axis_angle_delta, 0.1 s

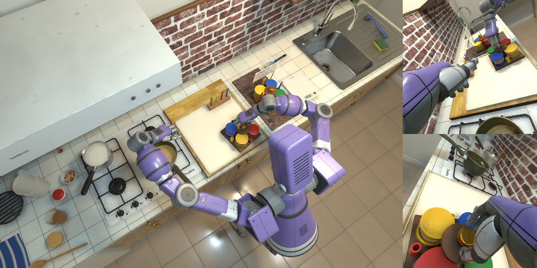R 475 -95 141, 0 -1 -100, 37 93 -1, 37, tips 14 21 124, 24 73 125, 6 72 125, -10 41 60. L 558 333 299, 0 -10 -100, -31 95 -9, 0, tips 65 -95 80, 23 -80 105, 5 -84 111, -13 -79 106. Base. Camera 96 435 1411, 33 -21 -92, -53 -85 1

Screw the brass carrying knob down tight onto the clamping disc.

right position: 0.1 0.0 0.0; rotation: 0.00 0.00 1.00 28.5; gripper: 3.9; thumb: 0.1 -0.1 0.1; index: -0.1 0.1 0.0; middle: 0.1 0.2 0.1; ring: 0.0 -0.1 0.4
left position: 0.0 0.0 0.0; thumb: 0.0 0.0 0.0; index: 0.0 -0.1 0.0; middle: 0.0 -0.1 0.0; ring: 0.0 0.0 0.0
base: 0.0 0.0 0.0
